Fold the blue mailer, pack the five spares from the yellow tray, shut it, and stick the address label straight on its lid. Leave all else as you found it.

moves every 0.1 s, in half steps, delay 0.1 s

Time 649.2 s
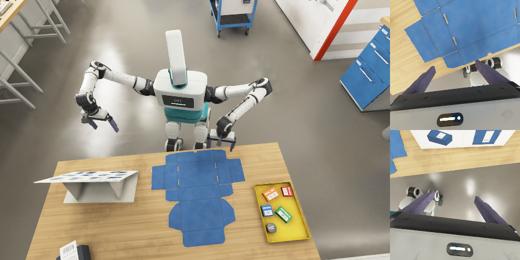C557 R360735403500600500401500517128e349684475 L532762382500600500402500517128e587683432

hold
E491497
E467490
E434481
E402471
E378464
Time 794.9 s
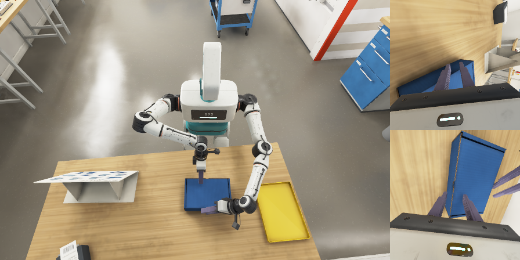C557 R502763334499594465499465406049e433680376 L506766290429571501429429501030e583723359

R433422466490510498500 L550442515498498488500
R411438454488514498500 L567464530495498480500
R399442449486514498500 L575482544495498472500
R395444447484514498500e433504546 L579488550493498468500e579460528
R393444447484514498500e441504546 L581488552493498468500e571456530
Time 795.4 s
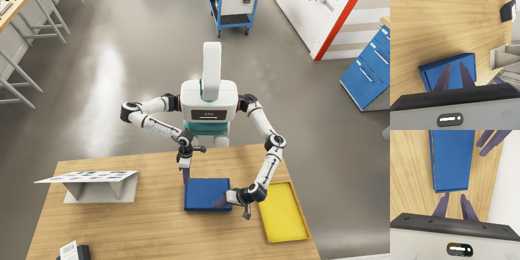C557 R480743324498590456488456411036e418676387 L522754297443582497418443502030e598714362

R395442449484516498500e447508541 L583488552495498468500e561460532
R395444449486516498500e455512537 L583488552495498468500e555464531
R395446449486514498500e461512533 L581488552495496466500e547466533
R393444449484514498500e467512531 L581488552495496466500e541466533
R393442449484516498500 L583488552495498466500
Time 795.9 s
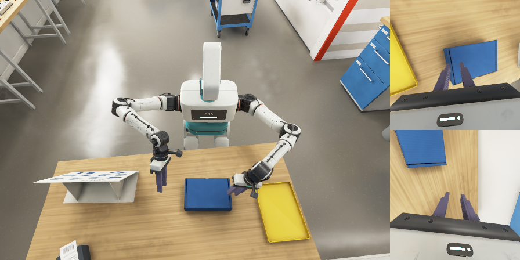C557 R448726308493582444474444421036e402680400 L547751313473596488404473502030e617702373

R395442449484516498500 L583486552495498466500
R395442449484514498500 L583486552495498466500
R395444449484514498500e488506510 L577486548495498468500
R395444449484516498500e496500506 L549490529497498480500
R395442449484516498500 L518496510
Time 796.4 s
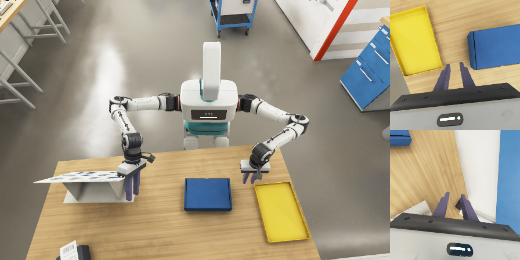C557 R422712296487575435464435433036e398682403 L566747325498598482400499501030e625697380

R393442449484514498500
R401446451484514498500
R439466470
hold
hold
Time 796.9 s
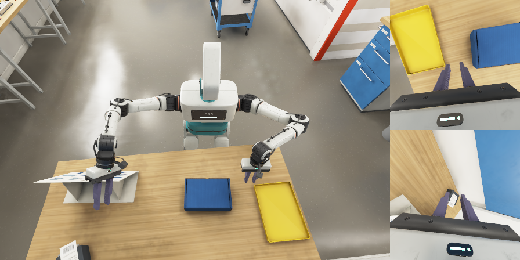C557 R400700285481568429456430444036e399683401 L567747325500598483400500501030e626696381

hold
R500500500
hold
B499500501
B498500505
B497500512
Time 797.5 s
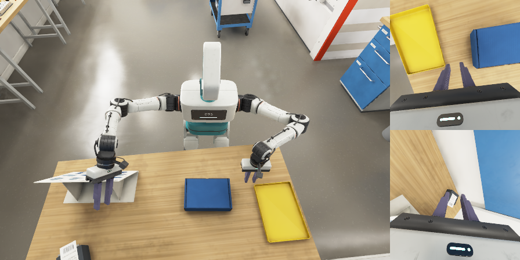C557 R400700285481568429456429444036e399683401 L567747325500599483400500500030e626696381

B496500518
B495500524
R502500500 B494500529
L502500502 B493500535
B491499541
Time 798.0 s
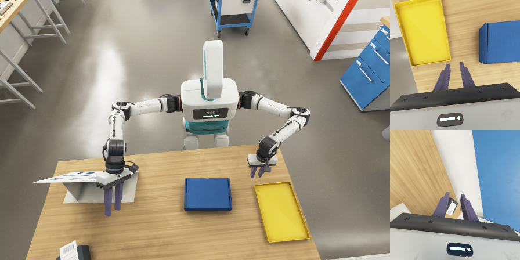C557 R415700278487568427461429441036e403683395 L577747333501599483400500492030e630696392

R502500500 B490499546
B489500551
B489500555
R502498498 B487499560
L500500500 B486499564
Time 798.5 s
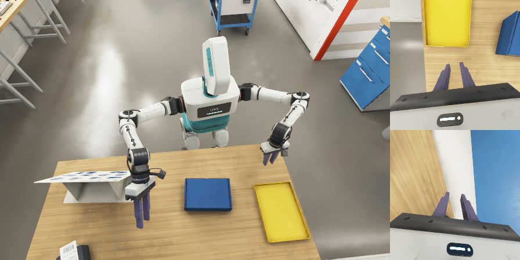C557 R449700268501568426473429435036e414683381 L598747353504599483404500473030e639696419

R500500500 B485499568
R502500501 L502500501 B485499572
B484499575
B484499578
B483499580
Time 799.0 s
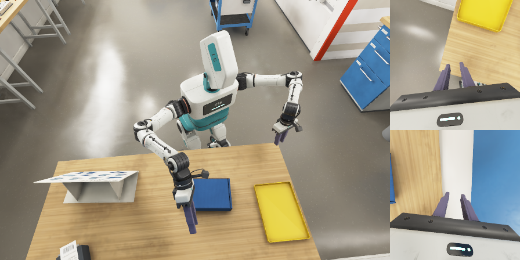C557 R500700265521568429492429430036e436683364 L621747386509599485414500448030e642697460

B483498582
B482498583
R500500500 B482499584
B482499585
R501498501 B482499585
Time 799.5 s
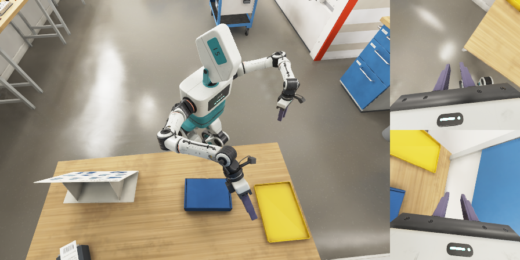C557 R557700279541568439514429431036e465683353 L634747432513598488435500424030e632697508

B482498585
L498500501 B482498585
B482499584
B483499582
B483499579
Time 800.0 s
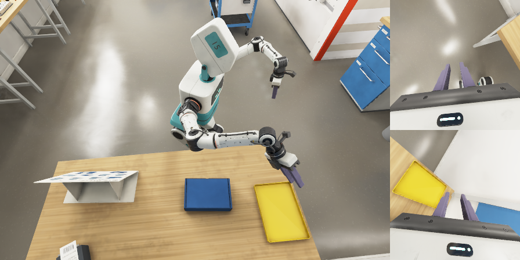C557 R608700310559568455535429439036e497683352 L633747480516598493462500408030e606697552

B484499577
B484499575
R500500500 B485499572
B486499568
B486499564
